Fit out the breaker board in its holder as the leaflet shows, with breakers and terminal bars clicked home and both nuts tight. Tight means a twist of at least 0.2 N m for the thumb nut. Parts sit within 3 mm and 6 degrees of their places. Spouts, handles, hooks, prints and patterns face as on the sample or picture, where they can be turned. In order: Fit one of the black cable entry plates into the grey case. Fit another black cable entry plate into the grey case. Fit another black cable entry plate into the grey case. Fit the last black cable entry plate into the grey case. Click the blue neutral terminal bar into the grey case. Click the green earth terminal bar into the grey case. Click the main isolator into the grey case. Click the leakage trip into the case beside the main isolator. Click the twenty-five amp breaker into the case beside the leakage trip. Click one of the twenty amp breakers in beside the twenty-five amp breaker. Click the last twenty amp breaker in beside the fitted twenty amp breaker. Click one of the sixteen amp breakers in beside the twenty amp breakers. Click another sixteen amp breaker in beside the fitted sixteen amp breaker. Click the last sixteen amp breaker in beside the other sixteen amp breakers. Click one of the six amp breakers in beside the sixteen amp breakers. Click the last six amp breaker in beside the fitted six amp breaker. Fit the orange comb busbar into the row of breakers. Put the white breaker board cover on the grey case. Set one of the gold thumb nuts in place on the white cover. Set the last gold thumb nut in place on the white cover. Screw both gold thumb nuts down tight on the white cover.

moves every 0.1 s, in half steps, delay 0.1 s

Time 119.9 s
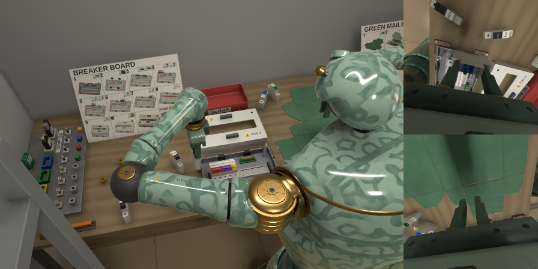C548 R602705453500600499519499402018e675652459 L490702412500600501479499598044e453649349

L632500503
L622500502501502498500
L593504501
L562514501
L530546499
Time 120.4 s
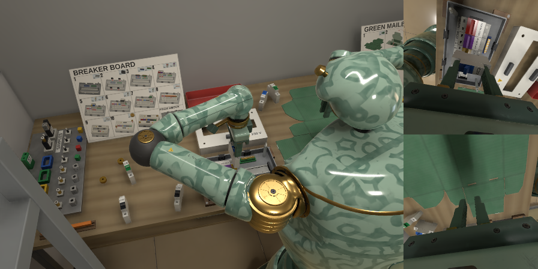C548 R603705453500600499519499402018e675652459 L521702412500600500481500598044e461646371

L510574498
L501576498
L501556498
L501530498
hold
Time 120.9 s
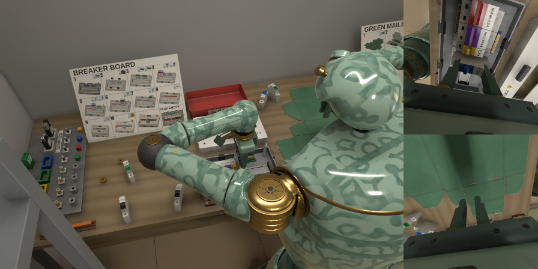C548 R602705453500600499519499402018e675652459 L525718412501600500481500598044e463656374

hold
hold
L498506499
L496512498
L495518497
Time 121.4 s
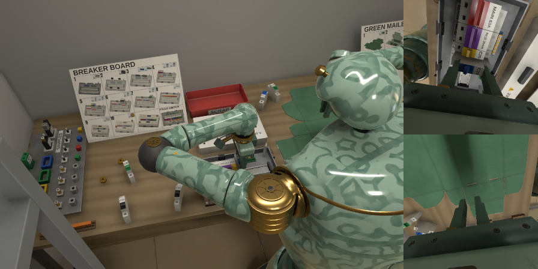C548 R603705453500600499519499402018e675652459 L525720412501600500481500598044e463658374

L495520497
L496522498
L500520500
L501518498
L500516500
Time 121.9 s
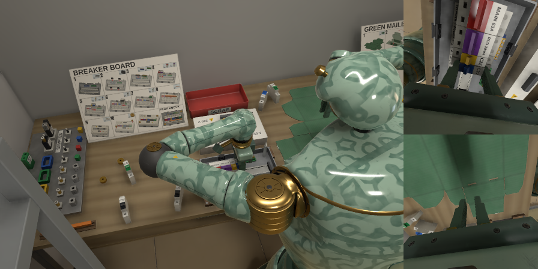C548 R602705453500600499519499402018e675652459 L524725412501600500481500598044e463662373

L500518500
L500522500
hold
L500518500
L501506498
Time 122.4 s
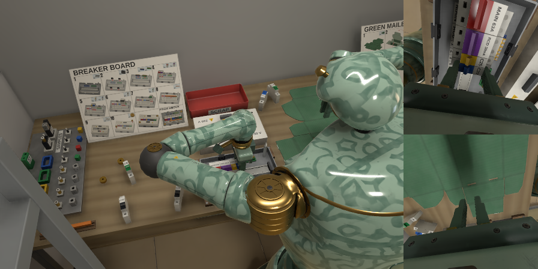C548 R603705453500600499519500402018e675652459 L524726412500600500480500598044e463662373

L501496498
L501492498
hold
hold
hold
L500492500500500500520
